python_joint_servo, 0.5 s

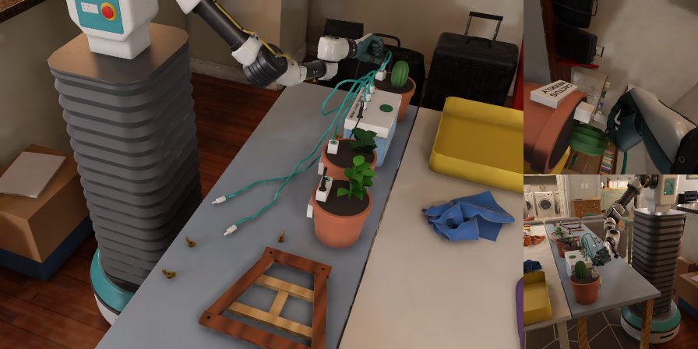R joints -2 46 65 -48 -22 29, 440 -671 993, 17 -92 -34, 98 16 6, 0, tips 17 43 107, 19 53 109, 6 44 75, -10 40 66, -21 39 59. Torso joints 451. Base. Camera -1251 -876 1844, 73 27 -63, 37 -93 2
arm.servo_j([-0.029, 0.801, 1.141, -0.833, -0.387, 0.507])
arm.gripper.move(0.000)
arm.move_thumb(0.017, 0.043, 0.107)
arm.move_index(0.019, 0.053, 0.109)
arm.move_middle(0.006, 0.044, 0.075)
arm.move_ring(-0.010, 0.040, 0.066)
arm.move_little(-0.021, 0.039, 0.059)
torso.move(0.451)
base.move(0.000, 0.000, 0.000)

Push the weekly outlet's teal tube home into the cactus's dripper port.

arm.servo_j([-0.027, 0.813, 1.057, -1.136, -0.348, 0.886])
arm.move_thumb(0.023, 0.070, 0.083)
arm.move_index(0.026, 0.026, 0.083)
arm.move_middle(0.006, 0.044, 0.069)
arm.move_ring(-0.010, 0.040, 0.061)
arm.move_little(-0.020, 0.040, 0.055)
base.move(0.000, 0.000, 0.001)
